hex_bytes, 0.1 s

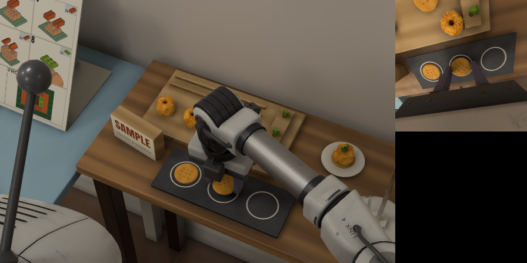R 22 1025 675, 4 100 7, 90 -1 -44, 45. Camera 1840, -2 79 61, 100 3 0

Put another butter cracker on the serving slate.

7F780082D8008008009D9
